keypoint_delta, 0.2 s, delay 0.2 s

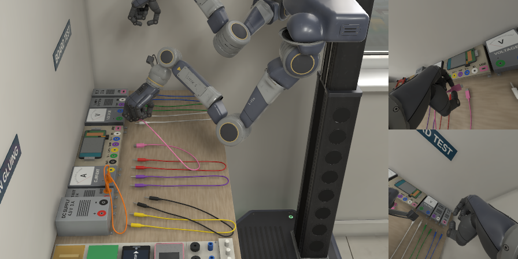R -162 659 1631, 0 100 0, -100 0 -3, 6, tips 17 32 106, 18 62 108, 6 43 74, -10 40 66, -21 39 60. L -174 902 1416, 2 100 -5, 89 0 45, 4, tips 18 -33 106, 19 -60 108, 6 -45 63, -10 -43 56, -22 -41 51. Base. Camera 999, 0 55 84, 100 -1 0

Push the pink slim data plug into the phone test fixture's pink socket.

R500500500504500500495500500t500500500i499500500m500500501r500501500l501500500 L485501543496493442500492460t501492496i501509495m500500500r500500500l501500500 B500500500
